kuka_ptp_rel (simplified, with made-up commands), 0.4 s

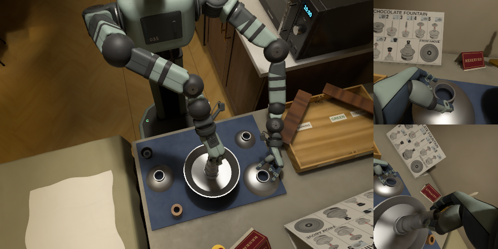R joints 115 -8 55 72 47 0 -19, 590 77 269, 0 -2 -100, 97 26 -1, 23, tips 14 20 104, 18 54 105, 3 57 105, -10 49 102. L joints 65 44 59 59 -20 4 -17, 642 290 57, 39 -67 -62, -86 -51 0, 41, tips 13 -3 106, 13 -75 107, 5 -37 62, -8 -34 55. Torso joints 820. Base. Camera 900 -66 1113, -47 8 -88, 23 97 -4

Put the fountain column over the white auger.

R: PTP_REL {A1 -0.19, A2 -0.21, A3 -0.08, A4 -0.31, A5 -0.05, A6 -0.04, A7 -0.04}
R: GRIP(8.3)
L: PTP_REL {A1 -1.25, A2 -2.29, A3 0.30, A4 -2.89, A5 -0.19, A6 -0.23, A7 0.73}
L: SET_thumb({thumb_x 0.0, thumb_y -7.7, thumb_z 0.7})
L: SET_index({index_x -0.2, index_y 7.8, index_z 0.7})
L: SET_middle({middle_x 0.0, middle_y 0.0, middle_z 1.2})
L: SET_ring({ring_x 0.0, ring_y -1.3, ring_z -0.1})
